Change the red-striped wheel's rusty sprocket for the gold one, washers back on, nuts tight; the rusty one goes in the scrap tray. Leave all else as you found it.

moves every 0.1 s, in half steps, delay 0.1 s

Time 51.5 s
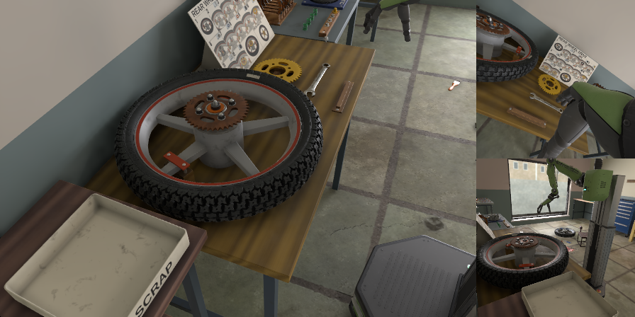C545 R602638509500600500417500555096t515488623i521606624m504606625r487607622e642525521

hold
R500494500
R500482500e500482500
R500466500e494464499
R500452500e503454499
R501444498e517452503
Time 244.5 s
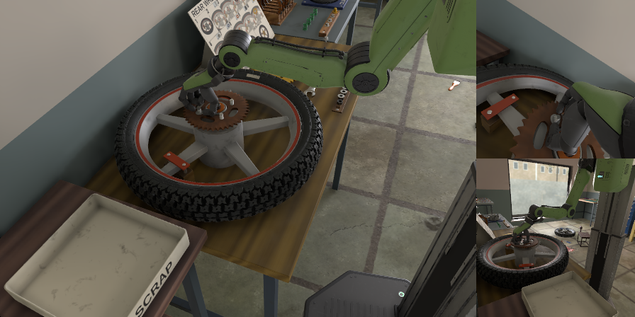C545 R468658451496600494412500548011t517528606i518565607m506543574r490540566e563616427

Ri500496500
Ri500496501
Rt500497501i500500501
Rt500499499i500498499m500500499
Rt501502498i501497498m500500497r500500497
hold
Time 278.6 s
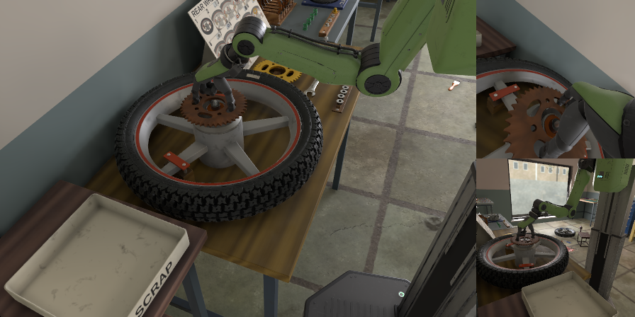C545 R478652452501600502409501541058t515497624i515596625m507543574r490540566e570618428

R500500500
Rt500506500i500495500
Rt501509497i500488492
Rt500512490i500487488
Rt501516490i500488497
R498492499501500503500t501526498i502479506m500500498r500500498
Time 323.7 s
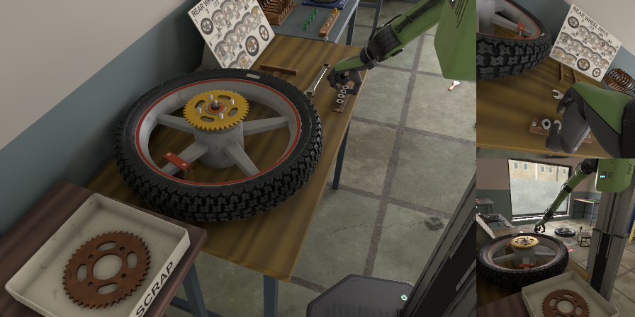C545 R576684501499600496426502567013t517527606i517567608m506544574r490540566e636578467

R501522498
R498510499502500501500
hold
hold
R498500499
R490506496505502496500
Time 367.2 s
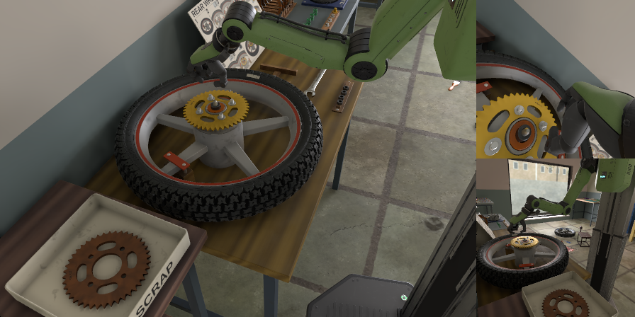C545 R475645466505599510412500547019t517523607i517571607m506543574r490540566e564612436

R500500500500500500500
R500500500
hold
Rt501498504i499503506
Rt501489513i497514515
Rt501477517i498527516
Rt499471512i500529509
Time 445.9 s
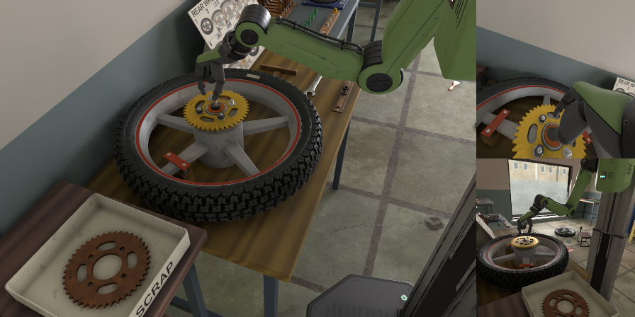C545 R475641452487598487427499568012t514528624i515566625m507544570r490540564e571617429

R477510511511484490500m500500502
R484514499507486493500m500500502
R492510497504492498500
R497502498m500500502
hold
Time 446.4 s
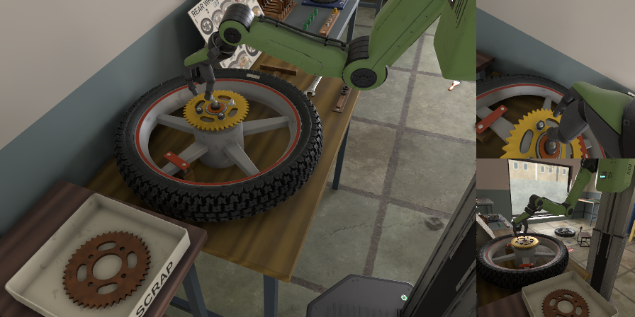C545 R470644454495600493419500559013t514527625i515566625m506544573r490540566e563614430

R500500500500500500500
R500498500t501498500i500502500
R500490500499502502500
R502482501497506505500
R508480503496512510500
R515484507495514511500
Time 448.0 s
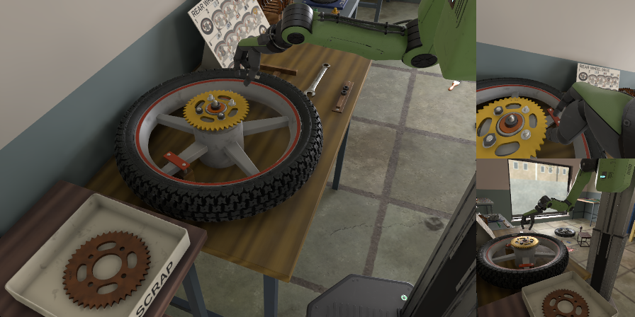C545 R499642469468594493450489586016t515525625i516568625m506544574r490540566e601611447

R592528552492518505500
R591530554493516503500
R590532553493514500500
R588534552491510499500
R587536554491504495500
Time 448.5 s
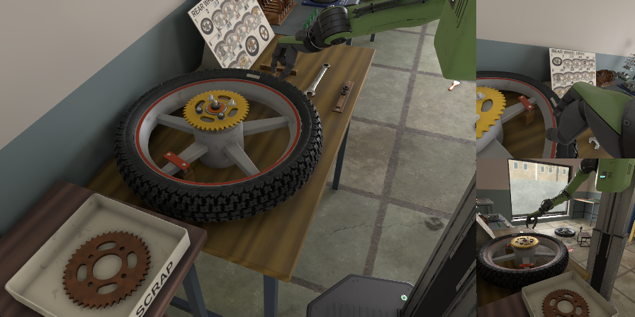C545 R524650483463593493465493593016t515525625i516568625m506544574r490540566e623590465

R585536553494500491500
R585536553495496485500
R584536550499490483500
R584538547504484479500
R584540547508478476500
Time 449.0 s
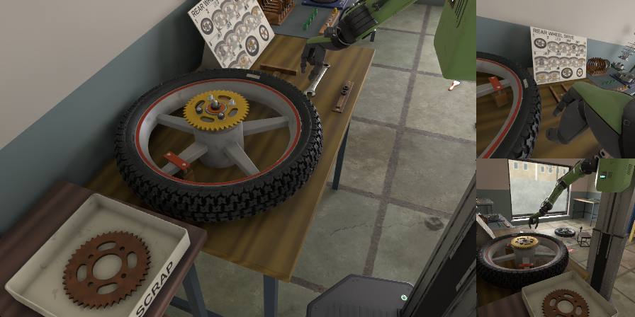C545 R547660497472595487463502593016t515525625i516568625m506544574r490540566e628568477

R585540545510472476500
R583542544511472479500
R581546543509476485500
R579550539507482488500
R567546532506486494500
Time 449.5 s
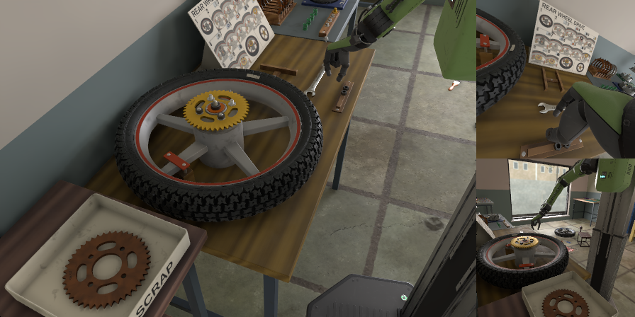C545 R570672509493599491443504582016t515525625i516568625m506544574r490540566e630566477

R549542523504490500500
R525534513505492503500
R508528503
R498516499503498502500
hold
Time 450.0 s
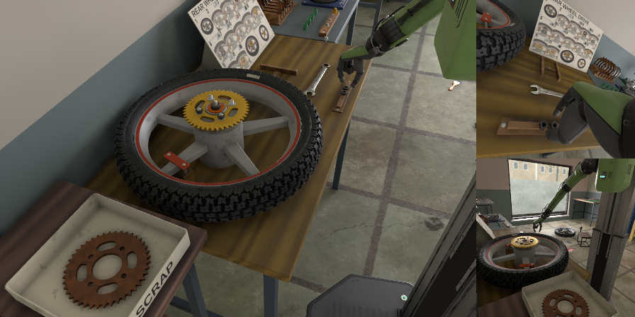C545 R581682515495600495436501577016t515525625i516568625m506544574r490540566e634576469

hold
hold
R495504497507496493500
R491510495513490487500
R489512491515488483500
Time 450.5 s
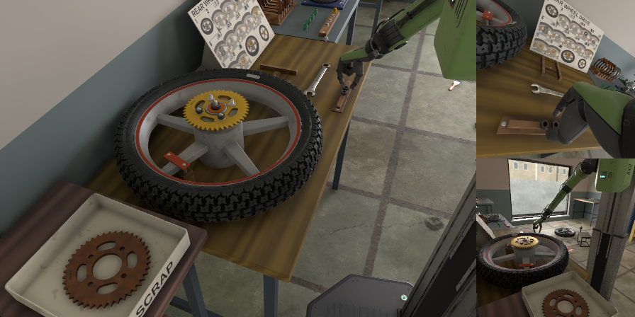C545 R580683514498600498434500575016t515525625i516568625m506544574r490540566e633579468

R491512492516490482500
R491516495513494487500
R493522496508498491500
R496520495
R498514496502500497500
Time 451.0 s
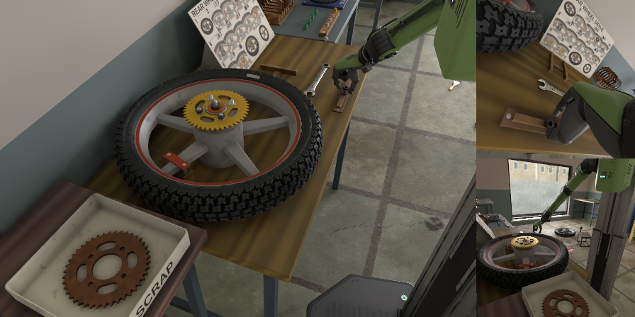C545 R579688513509599509429500571016t515525625i516568625m506544574r490540566e632586464

R500508500
R500502500500500500500
R500500500
Rt500505500i500496500
Rt500506500i500495500
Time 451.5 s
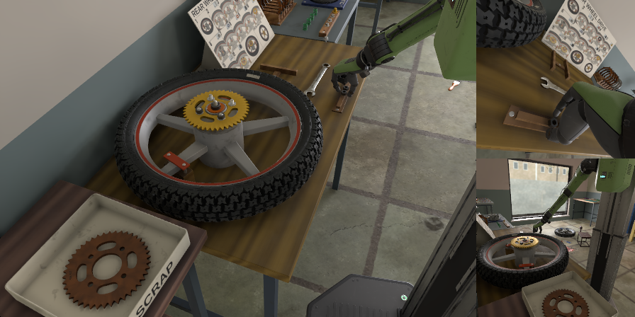C545 R579689513510599510429500571014t515526625i516567626m506544574r490540566e631587463

Rt500506500i500495500
Rt500505500i500495500
Rt499505500i500495500
Rt499505500i500494500
Rt500504499i500496499m500500499
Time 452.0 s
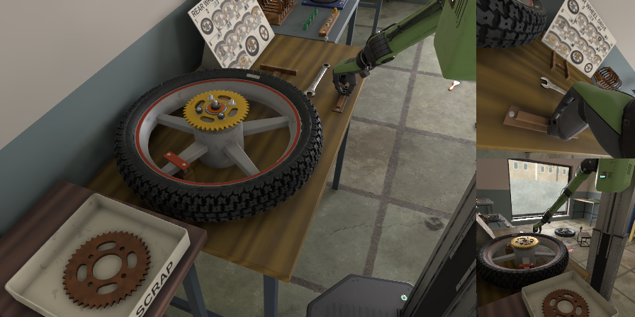C545 R579689513510599510429500571005t515533625i515561626m506544574r490540566e631587463

Rt501508497i501492497m500500497r500500498
Rt502512495i502488495r500500497
Ri502489496m500500497
Rt502513496i502488496m500500497r500500497
Rm500500497r500500497
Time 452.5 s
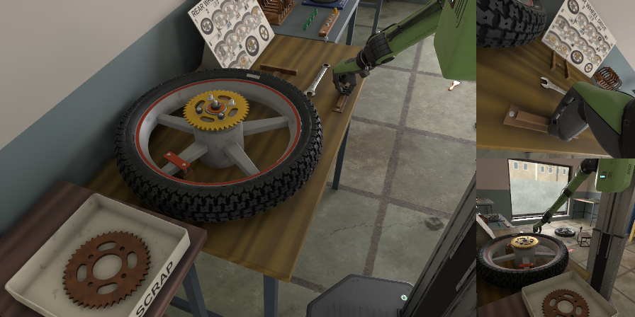C545 R579689513510599510429500571004t515533624i516560625m506544571r490540563e631587463

Rm500500497
Rm500500497r500500497
hold
Rm500500497r500501497
R500494500
R500490500m500500497r500501498
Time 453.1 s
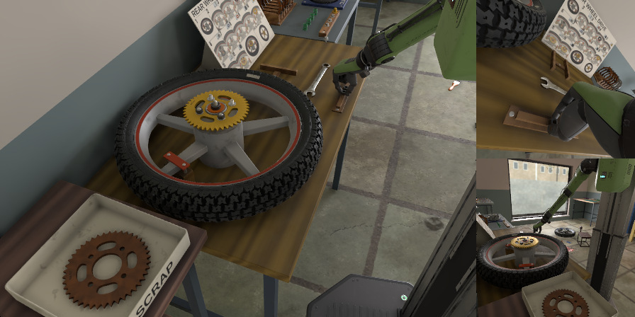C545 R579689513510599510429500571004t515533624i516560625m507544566r490541558e631587463

R499484502
R498476499
R495468497498498499500m500501499r500501499
R486462492
R470456484501498498500
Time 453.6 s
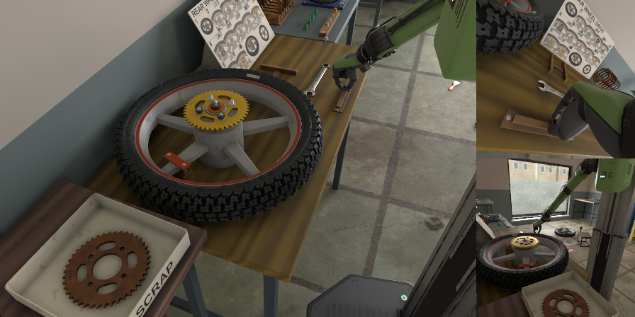C545 R578683513510599509429501570004t515533624i516560625m507545563r490542556e633579468

R452452475503496499500
R436448467504496500500
R426444459506496501500
R420444455507496504500
R418448454507494504500
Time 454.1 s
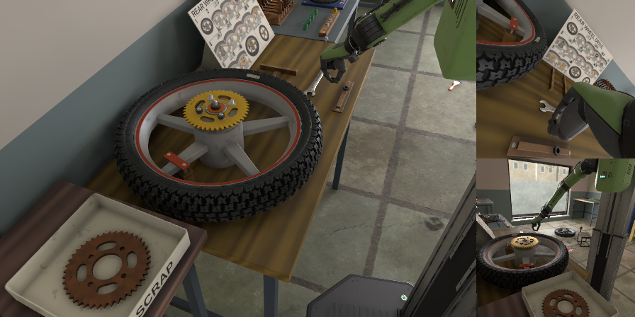C545 R565671506510599512427499568004t515533624i516560625m507545563r490543556e631573473

R416452453509494505500
R415454452509494505500
R415456452509494505500
R412460453507492504500
R409462453505492503500
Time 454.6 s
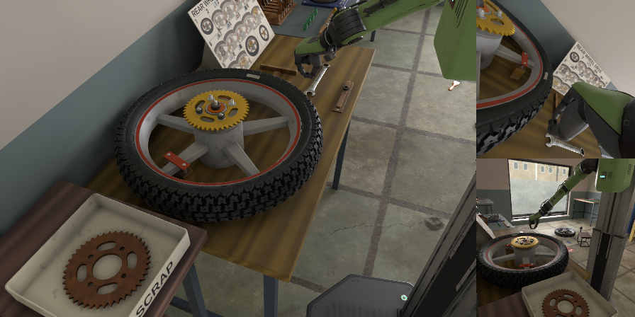C545 R542658494505598520424491564004t515533624i516560625m507545563r490543556e626583470

R408462455505492503500
R407464457503490502500
R407466457502490501500
R404470457498490499500
R406472458497488498500
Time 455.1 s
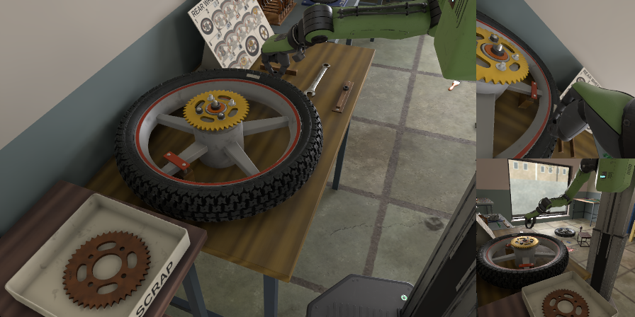C545 R517649483502597524419487557004t515533624i516560625m507545563r490543556e611603456

R406476458495488497500
R405478460493488496500
R408482462493488496500
R413488465492488497500
R423498469492490497500
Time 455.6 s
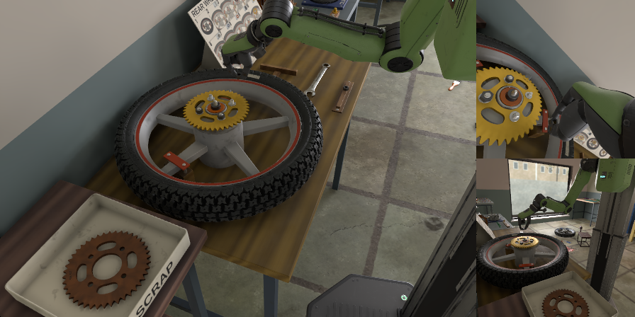C545 R490642471503598519413493548004t515533624i516560625m507545563r490543556e579614440

R434506473493490496500
R448514477493490496500
R461520483495492497500
R477524491
R492522497498498499500
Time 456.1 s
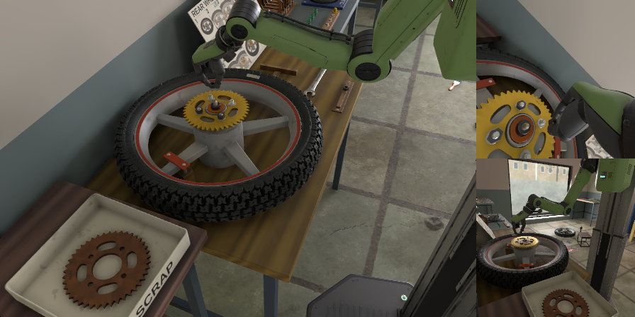C545 R476645465505599514409499541004t515533624i516560625m507545563r490543556e566613435

R501514498
R501504498
hold
hold
R500506500
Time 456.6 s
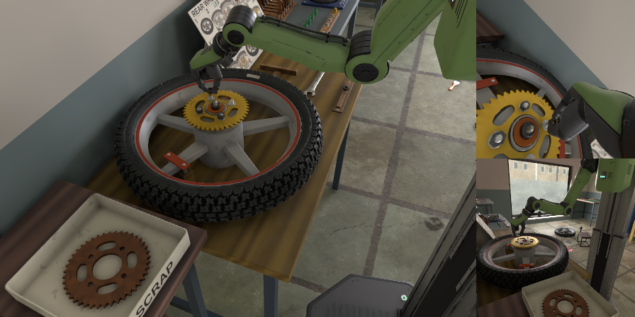C545 R475648465506599513409500541004t515533624i516560625m507545563r490543556e565613434

R499512502
R499514502
R500510500
R498508499
R500508500
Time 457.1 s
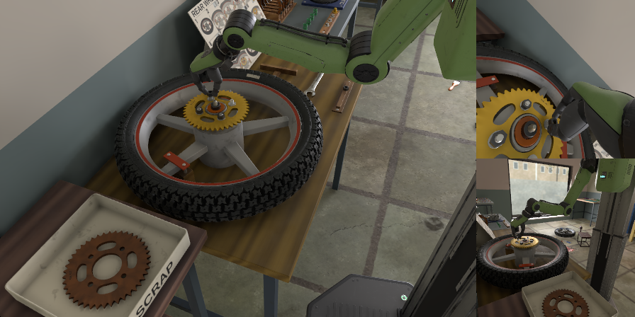C545 R475651465506599513409500541004t516533624i516560625m507545563r490543556e565613434

R500506500500500500500
R500504500500502500500
R501504503493512503500
R501504503487522506500
R502504504484528507500
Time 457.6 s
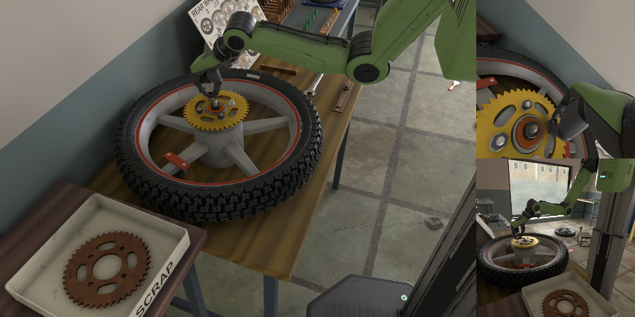C545 R475651465504599509411500545005t515533624i516560625m507545563r490543556e565613434

R502504504483528508500
R502504504484528511500
R502504504485528512500t501509498i501491498
R502502504491518506500t501503499i501497499
R502502501t500499500i500501500
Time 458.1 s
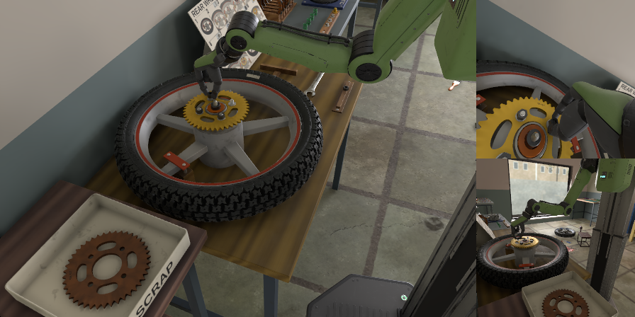C545 R475651465496600496425500566005t515533624i516560626m507545563r490543556e567613435

R500502500498502499500t500498500i500502500
R500502500t500497500i499503500
Rt500496500i499504500
Rt500496500i499504500m500498503r500499504
Ri500503500m500499504r500499505
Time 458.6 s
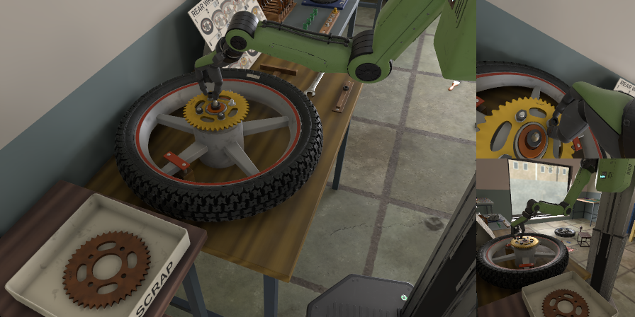C545 R475652465496600495426501567011t515529624i515564626m507545563r490543556e567613435

Rm500500506r500500506
Rm500500504r500499506
Rm500498505r500499505
R500498500503498499500m500498504
R500498500503496499500
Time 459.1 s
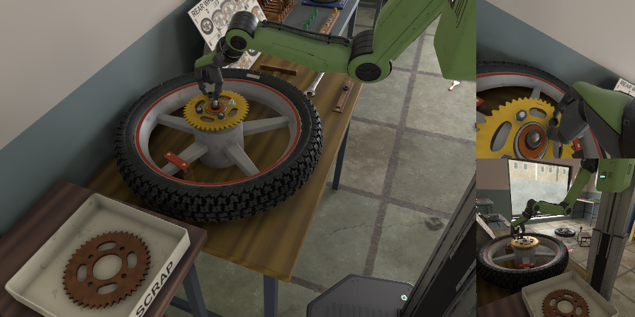C545 R475651465496600495425500566013t515527624i515567626m507542571r490541565e567613435

Rm499500502
Rm499501502
hold
Rm500501501
Rt501499500i500501500
R501490498500502504500
R503478499499506509500t500499500
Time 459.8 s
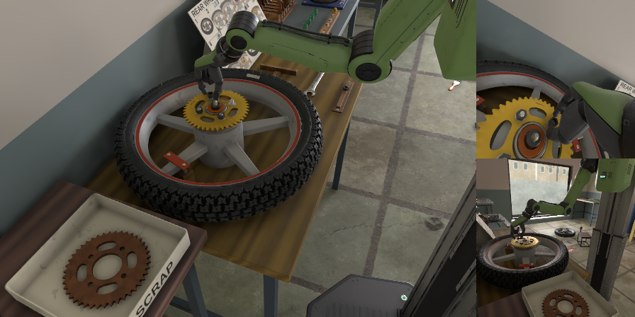C545 R475651465495600496425499566014t515526624i515568626m506543574r490541566e567614435

R508470503497510512500
R515468507498514515500
R529470513498516518500
R546472521499518521500
R565484531499520521500
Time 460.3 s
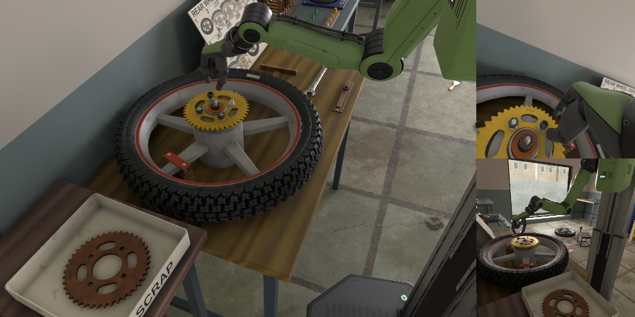C545 R479643467482598496433491574015t515526624i515568626m506543574r490541566e574614438

R580496538499520521500
R590508544498518522500
R596518550495518520500
R597526553491516518500
R594530553488512516500
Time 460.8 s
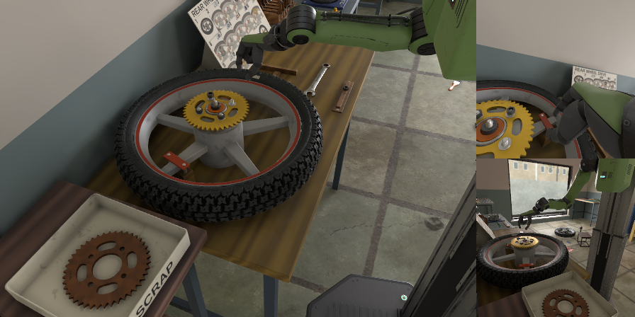C545 R501644479463593498450482584015t515526624i515568626m506543574r490541566e603608451

R593534555484508514500
R591534554480504509500
R591536554479500504500
R590536553479498499500
R587536554482496496500
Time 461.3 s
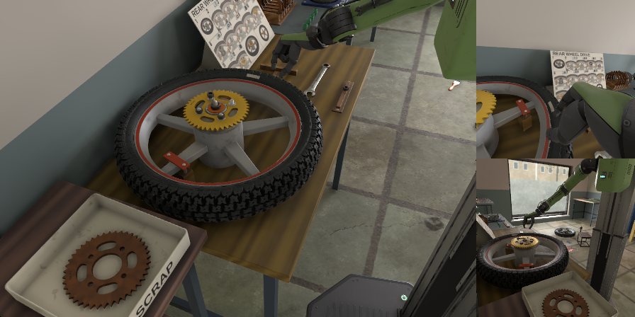C545 R525653492455588485454492588015t515526624i515568626m506543574r490541566e624584470

R586536551484496492500
R587536549491494488500
R587536546501492484500
R587534542508490479500
R588532540516488474500
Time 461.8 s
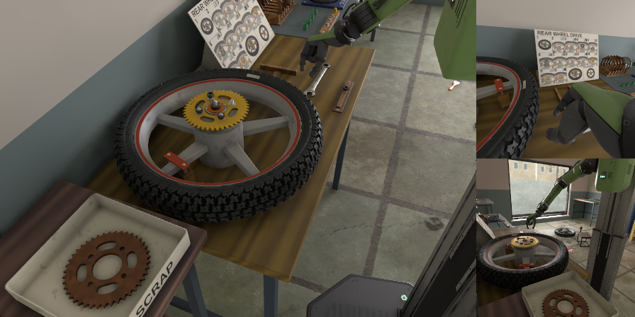C545 R549663505465591476449504586015t515526624i515568626m506543574r490541566e627568478

R587534537522486471500
R586536536522488471500
R587538535524490473500
R585542534524490473500
R572542528524490473500
